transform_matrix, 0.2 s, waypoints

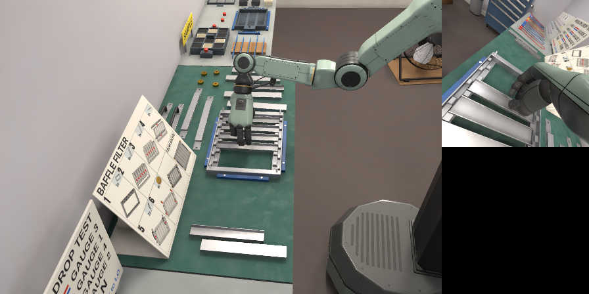R 655 124 53, 0 -4 -100, -5 100 -4, 8, tips 19 43 148, 31 70 149, 8 70 149, -13 51 69. Base. Camera 414 1144 976, 23 -70 -67, -96 -26 -6
matrix: -0.999 -0.050 0.004 0.655 -0.050 0.998 -0.043 0.124 -0.002 -0.043 -0.999 0.053; gripper: 0.008; thumb: 0.019 0.043 0.148; index: 0.031 0.070 0.149; middle: 0.008 0.070 0.149; ring: -0.013 0.051 0.069
base: 0.000 0.000 0.000

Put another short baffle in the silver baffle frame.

matrix: -0.975 0.221 -0.015 0.657 0.221 0.975 -0.036 0.088 0.007 -0.038 -0.999 0.060; gripper: 0.012; thumb: 0.019 0.041 0.148; index: 0.031 0.072 0.149; middle: 0.008 0.072 0.149; ring: -0.013 0.049 0.077
